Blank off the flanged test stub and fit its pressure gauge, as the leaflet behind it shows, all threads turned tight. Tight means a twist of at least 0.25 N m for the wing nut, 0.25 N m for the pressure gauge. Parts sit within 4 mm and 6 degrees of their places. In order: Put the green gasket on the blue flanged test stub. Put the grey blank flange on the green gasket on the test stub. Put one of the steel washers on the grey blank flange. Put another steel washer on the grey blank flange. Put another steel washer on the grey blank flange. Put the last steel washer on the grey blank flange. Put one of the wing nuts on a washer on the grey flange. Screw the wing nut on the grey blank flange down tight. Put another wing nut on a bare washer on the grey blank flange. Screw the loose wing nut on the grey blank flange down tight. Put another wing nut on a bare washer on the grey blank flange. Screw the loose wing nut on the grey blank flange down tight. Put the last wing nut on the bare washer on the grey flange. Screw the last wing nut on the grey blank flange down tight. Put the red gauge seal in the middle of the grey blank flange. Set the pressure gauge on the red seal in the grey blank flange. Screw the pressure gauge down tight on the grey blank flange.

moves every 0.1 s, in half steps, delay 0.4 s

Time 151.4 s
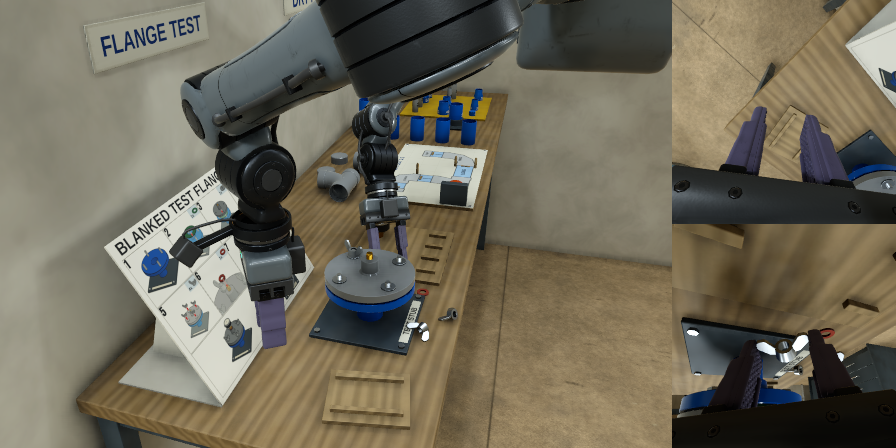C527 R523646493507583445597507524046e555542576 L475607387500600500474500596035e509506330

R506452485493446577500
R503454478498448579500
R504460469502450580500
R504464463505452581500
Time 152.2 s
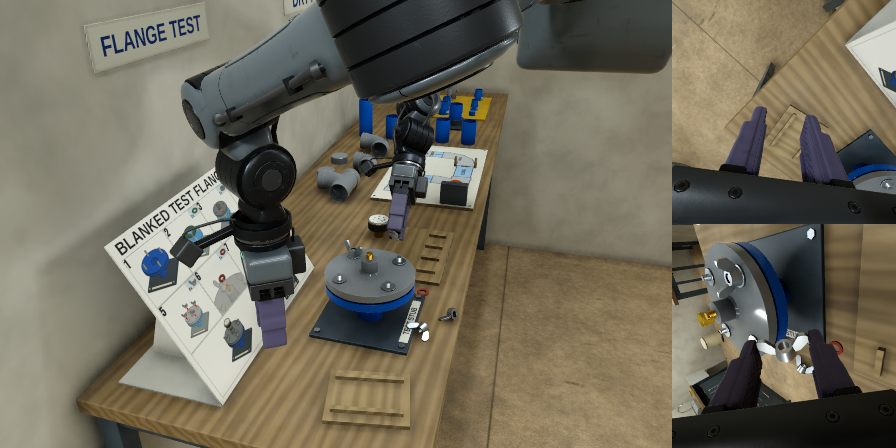C527 R525627488475567431509573568046e570533589 L475607387500600500474500596035e509506330

R500484451522468581500e511548477
R500488456522474575500e514550474
R499492466518482557500
R497494480513490538500
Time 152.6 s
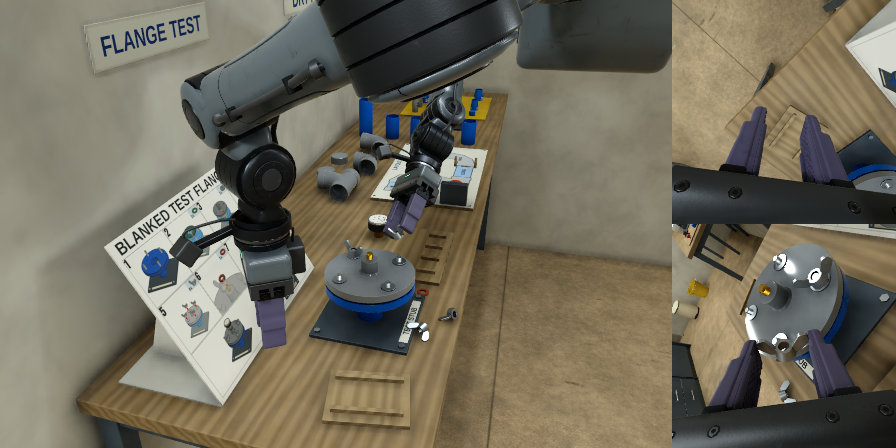C527 R525622480460555427452555568046e572537587 L475607387500600500474500596035e509506330

R499498490507496519500
R501500497
hold
hold
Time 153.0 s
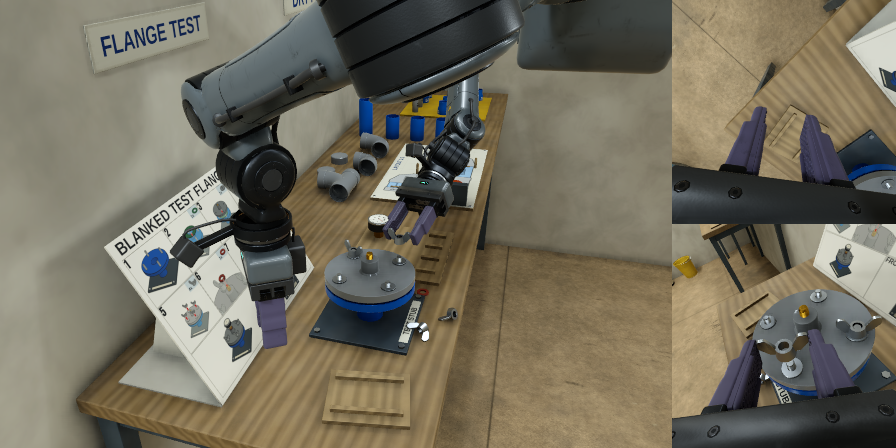C527 R525620470448542425421510561046e574546582 L475607387500600500474500596035e509506330

hold
hold
R500508500
R500518500
R499528498
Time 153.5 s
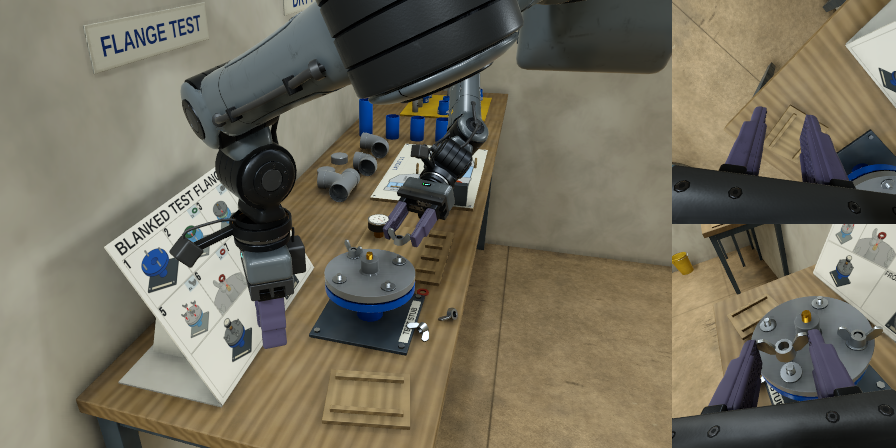C527 R525619469446539426420502559046e574548581 L475607387500600500474500596035e509506330

R499534498
R501528497
R502520499
R501514502
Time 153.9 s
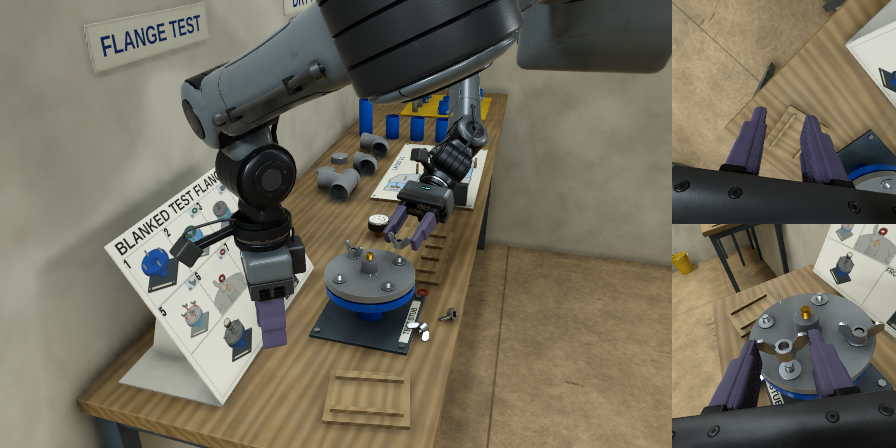C527 R525622469446539426420502559046e574549580 L475607387500600500474500596035e509506330

R500508500
hold
hold
R500506500502500499511
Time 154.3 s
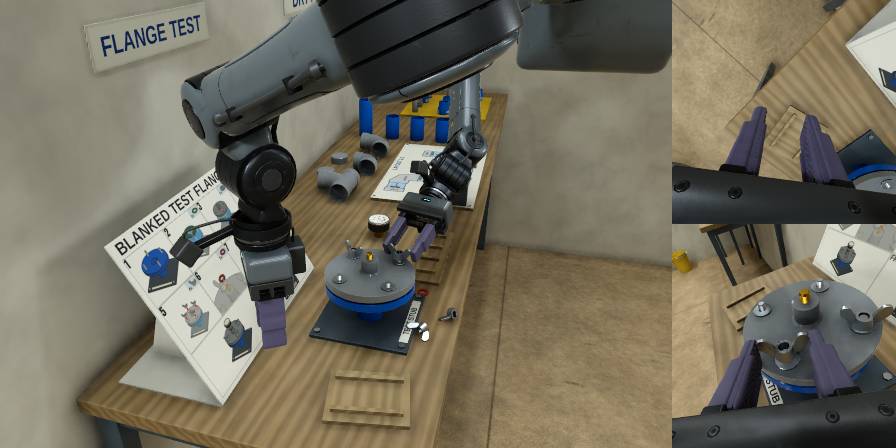C527 R525627469446539426420502559047e574552578 L475607387500600500474500596035e509506330

hold
hold
hold
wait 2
R500494500
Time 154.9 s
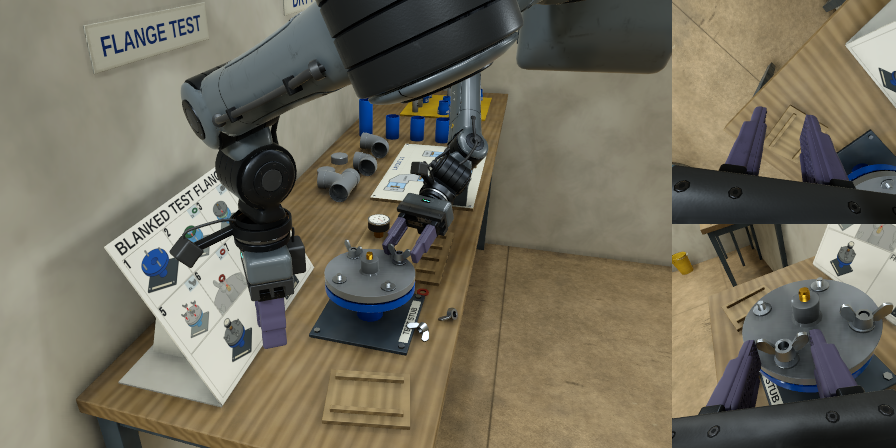C527 R525628469446539426420502559056e574552578 L475607387500600500474500596035e509506330

R500486500
R500476500504498501460
R503464501511496501460
R505464502526490502460
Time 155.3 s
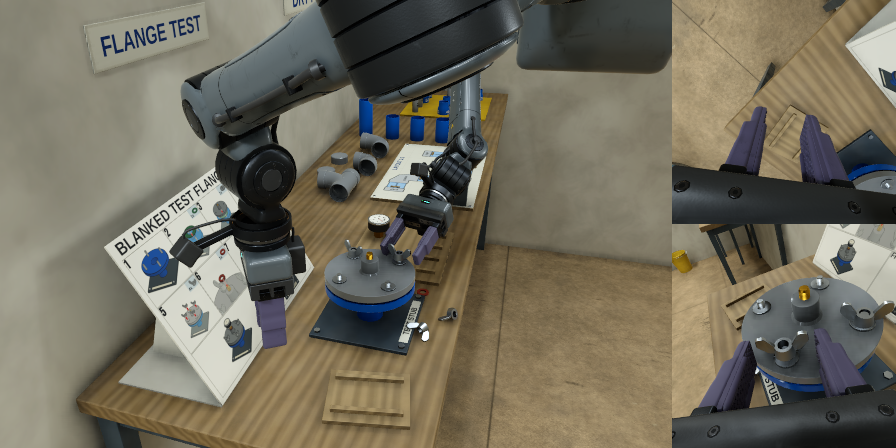C527 R525628469446539426420502559057e574552577 L475607387500600500474500596035e509506330

R508474504543484502500e463456517
R510484503553478501500e446454508
R511492502557472499460
R512496504559468499464
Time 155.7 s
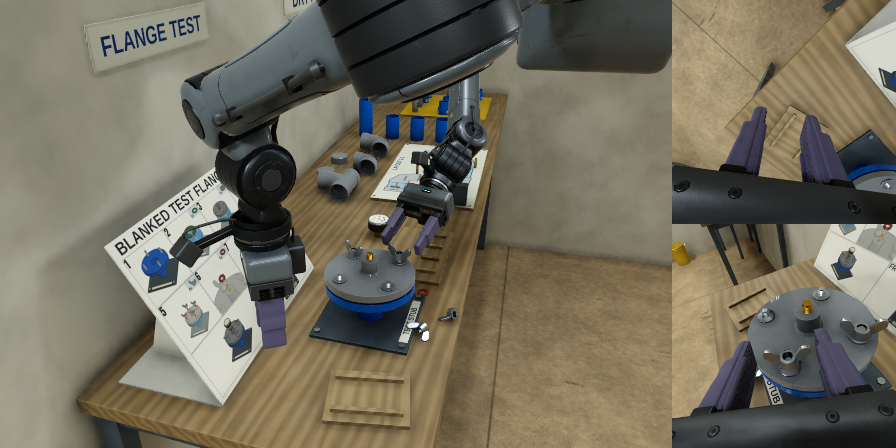C527 R525622469447544427418498558057e573549580 L475607387500600500474500596035e509506330

R512496504558464497500
R514498504557462493500
R513502506554460490500
R511506507552458486500
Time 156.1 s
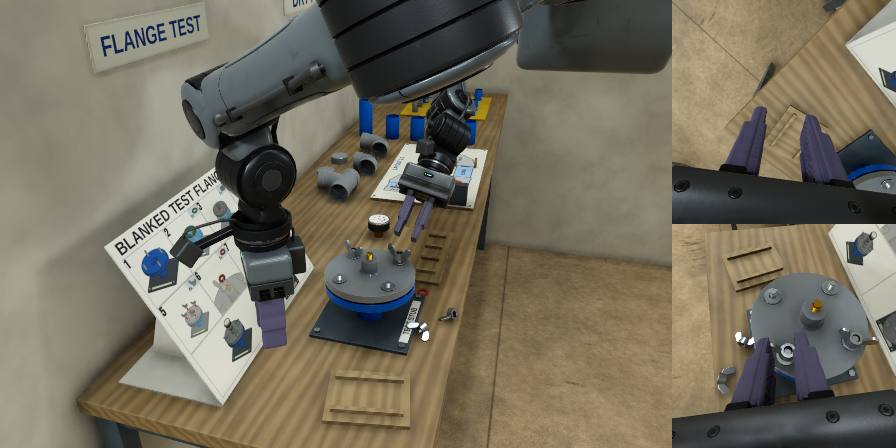C527 R528619470459570442410477536017e563540582 L475607387500600500474500596035e509506330

R509510508552456484500e389456375
R506512506549458481500
R506518506543462479500
R508524504531470481500
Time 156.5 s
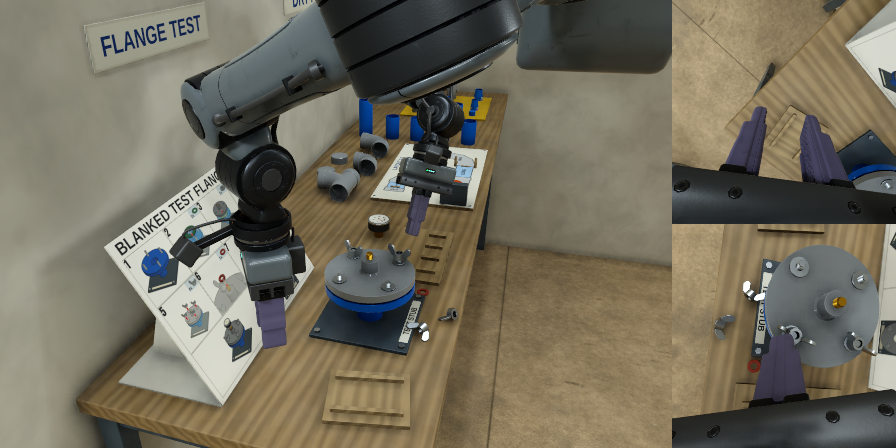C527 R530618471474589462404473503000e540530570 L475607387500600500474500596035e509506330

R504530501521480487500
R503532501510490492500
R502526499503496497500
R502516499
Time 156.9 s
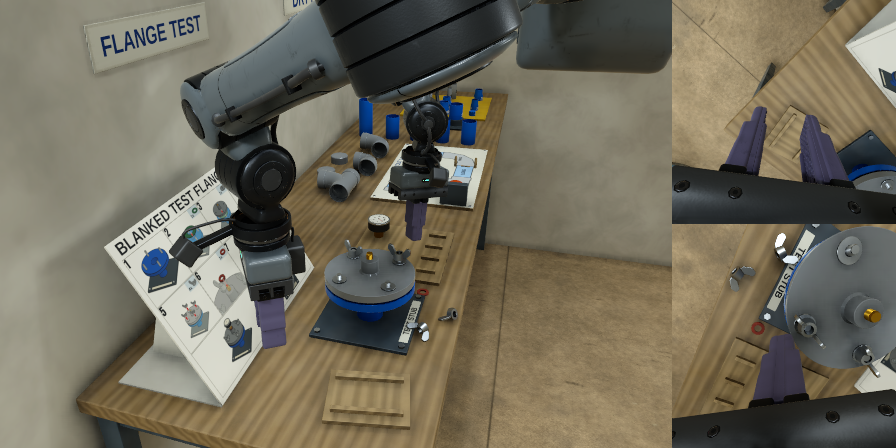C527 R532622472495600493408493462000e522523546 L475607387500600500474500596035e508506330

hold
hold
hold
R499500466
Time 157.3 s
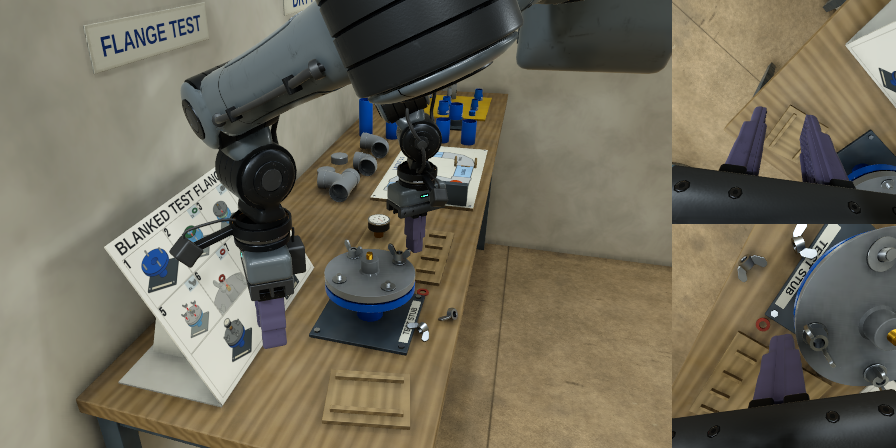C527 R532628473500600500411500455000e520525537 L475607387500600500474500596035e508506330

R493502437
R470502436
R445500462
R432498500
R435500533
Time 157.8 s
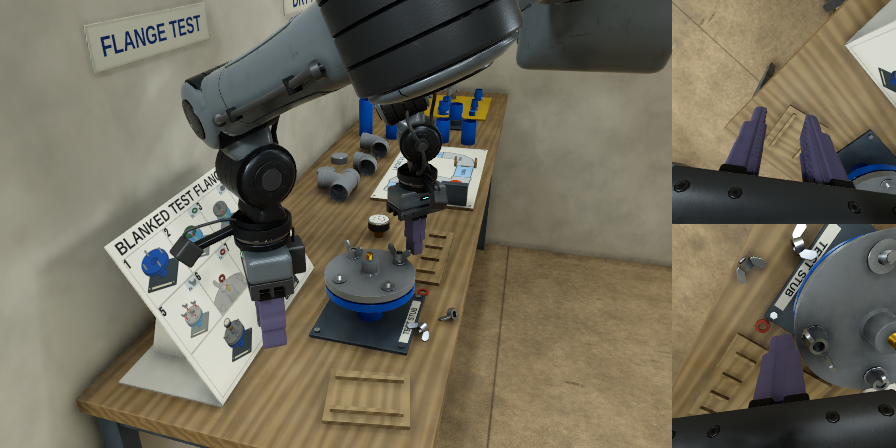C527 R532628472500600500410500456000e519526535 L475607387500600500474500596035e509506330

R462500562
R494500574
R530500562
R558502539
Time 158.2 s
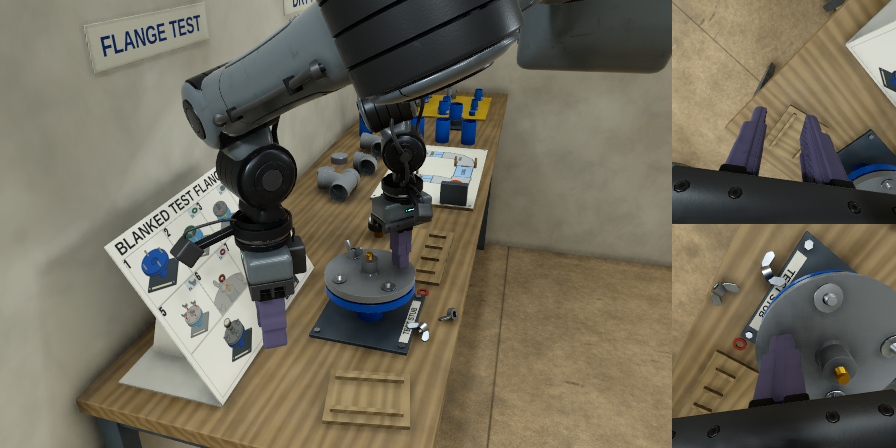C527 R523628462500600500410500456000e518525527 L475607387500600500474500596035e509506330

R568502502
R564502465
R539502436
R506500426
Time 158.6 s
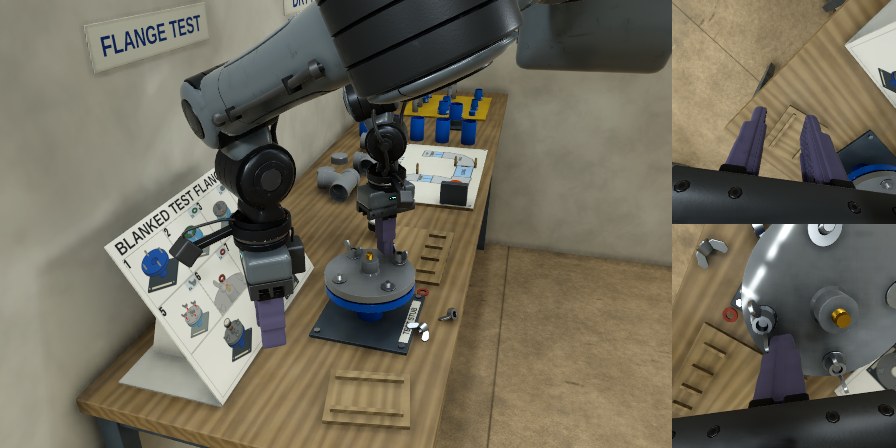C527 R519628474500600499410500456000e519523539 L475607387500600500474500596035e509506330

R468500439
R441500463
R430500501
R436498535
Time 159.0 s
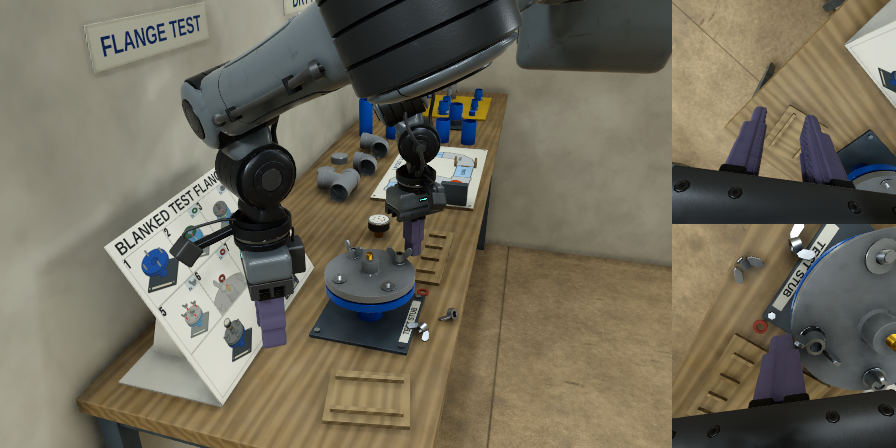C527 R531629472500600500410500456000e519526535 L475607387500600500474500596035e508506330

R465500565
R496500575
R533502560
R559502537
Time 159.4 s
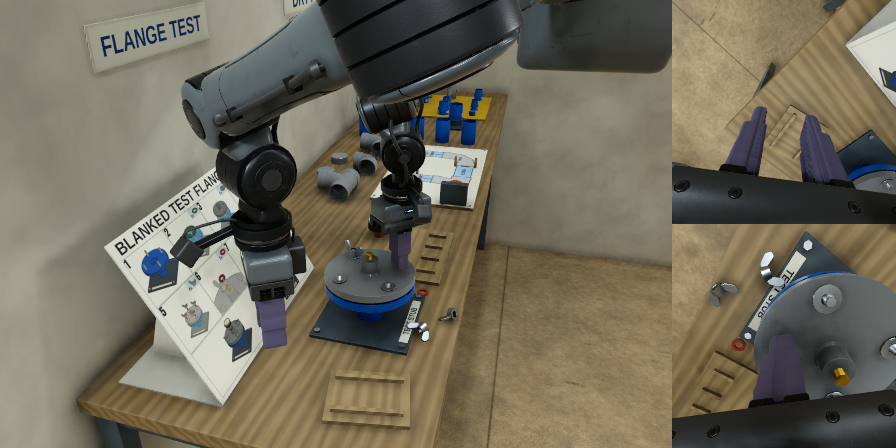C527 R524629461500600500410500456000e518526527 L475607387500600500474500596035e509506330

R570502499502500499500
R564502463
R537502434
R504500425
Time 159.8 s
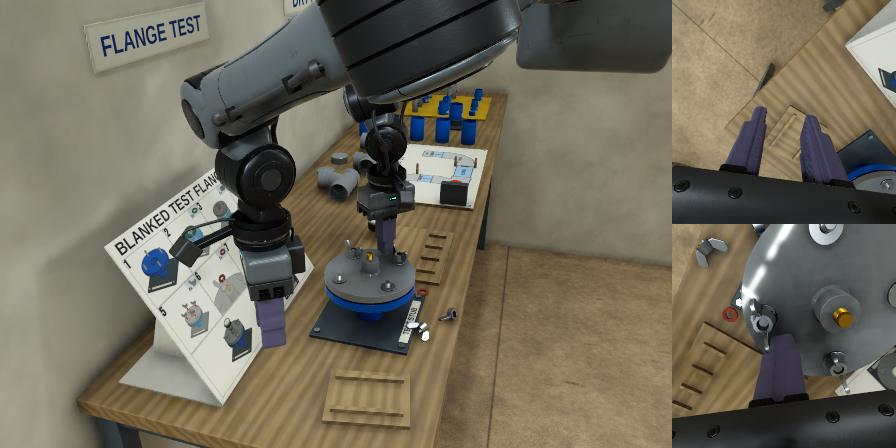C527 R520629475500600499410499456000e520523540 L475607387500600500474500596035e509506330

R467500440
R440498466
R432498504
R439500538
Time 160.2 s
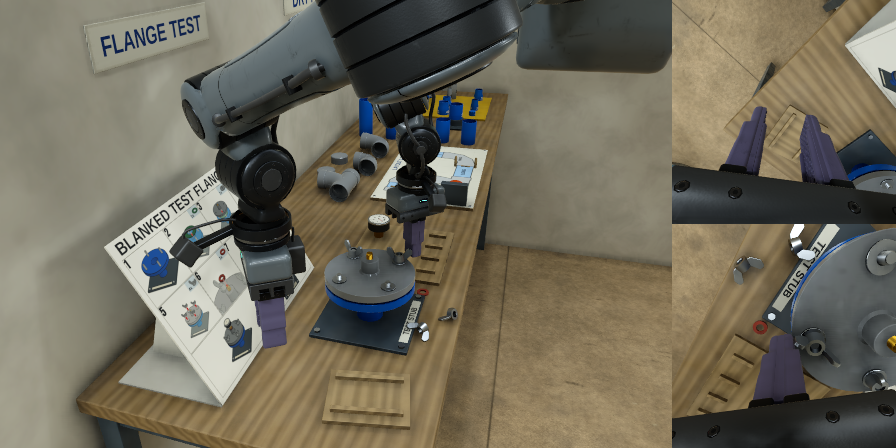C527 R532629470500600500410500456000e519527534 L475607387500600500474500596035e508506330

R467500564
R496500575
R535502558
R562502534
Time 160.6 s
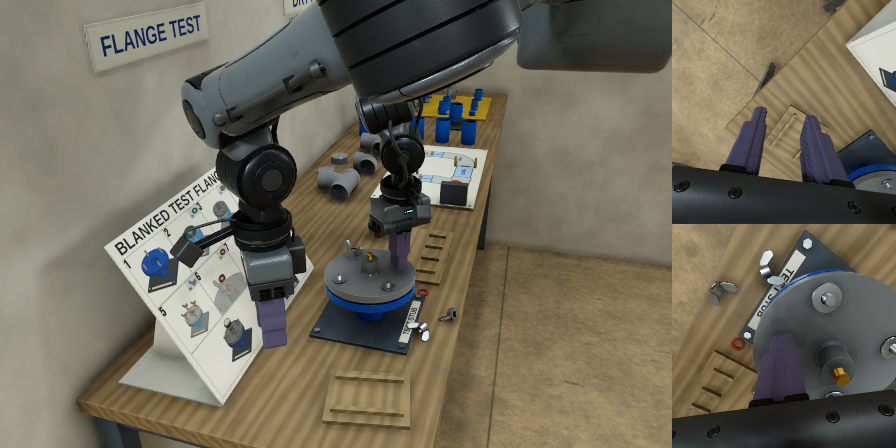C527 R522629462500600500410500456000e518526527 L475607387500600500474500596035e509506330

R570502495
R561502462
R532502434
R502500425
